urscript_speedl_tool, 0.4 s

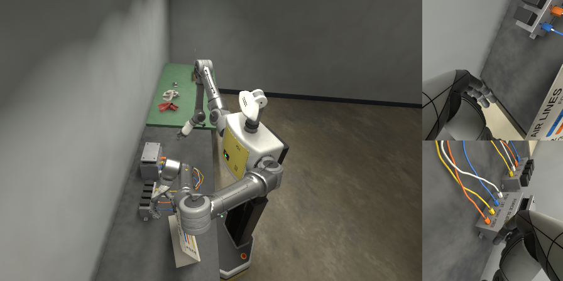R -133 1056 1259, -59 70 41, -32 26 -91, 42, tips 12 11 131, 16 91 132, 7 47 80, -11 44 71. L -116 954 547, 43 71 -56, 89 -43 15, 64, tips 12 -11 134, 25 -91 136, 7 -91 135, -12 -92 131. Base. Camera 2108, 7 65 75, 99 -10 0

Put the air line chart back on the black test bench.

halt
